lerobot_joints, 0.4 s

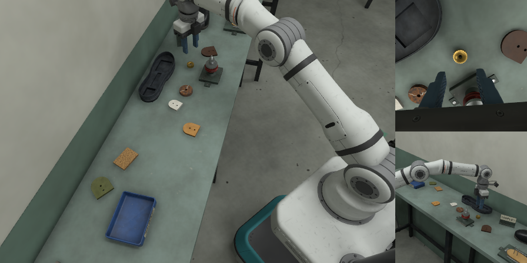R joints -3 59 38 0 84 -4, 790 33 102, -1 -1 -100, 12 -99 1, 43. Torso joints 444. Camera 105 509 736, 46 -33 -82, -60 -80 -1
{"j1.pos": -2.7, "j2.pos": 58.7, "j3.pos": 37.8, "j4.pos": -0.5, "j5.pos": 84.2, "j6.pos": -4.2, "grip.pos": 39, "t1.pos": 443.6}

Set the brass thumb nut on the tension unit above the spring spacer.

{"j1.pos": -2.8, "j2.pos": 60.6, "j3.pos": 42.0, "j4.pos": -0.5, "j5.pos": 77.7, "j6.pos": -7.9, "grip.pos": 39, "t1.pos": 443.7}
